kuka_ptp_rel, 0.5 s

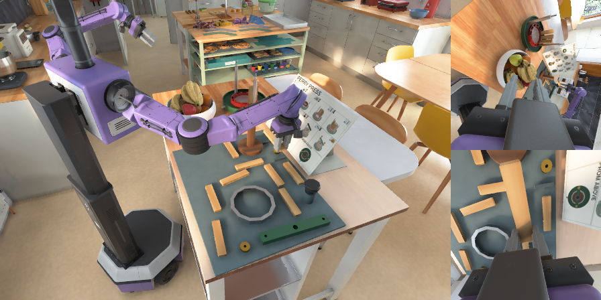R joints 134 95 56 73 -49 -122 -42, 386 -669 1070, 3 8 -100, 89 -45 -1, 26. L joints 135 74 68 112 -32 -71 64, 498 202 1266, 36 -66 -66, 0 -71 70, 34. Torso joints 827. Base. Camera -318 -1001 1674, 58 51 -64, 65 -76 -1

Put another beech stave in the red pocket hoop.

R: PTP_REL {A1 1.77, A2 -1.39, A3 5.89, A4 13.50, A5 17.61, A6 -12.16, A7 22.09}
R: GRIP(0.0)
L: PTP_REL {A1 -0.01, A2 0.03, A3 -0.13, A4 0.27, A5 -0.23, A6 0.29, A7 0.05}
